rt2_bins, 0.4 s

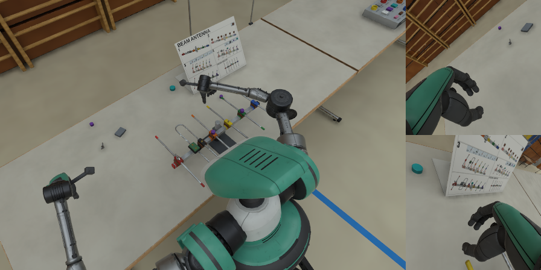R 678 -325 125, -2 0 -100, 61 -79 -1, 34, tips 16 22 125, 24 71 125, 7 71 125, -10 40 66, -22 39 60. L 569 412 237, 0 -1 -100, -100 -2 0, 28, tips 15 -25 124, 23 -68 126, 6 -69 125, -10 -40 66, -21 -39 59. Base. Camera -65 325 1157, 45 -38 -81, -66 -75 -2

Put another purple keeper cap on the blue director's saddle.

0 151 140 105 127 128 149 165 128 128 128 128 128 128 128 128 128 128 128 128 128 128 128 128 128 128 128 128 128 180 128 128 128 128 128 128 128 128 128 128 128 128 128 128 128 128 128 128
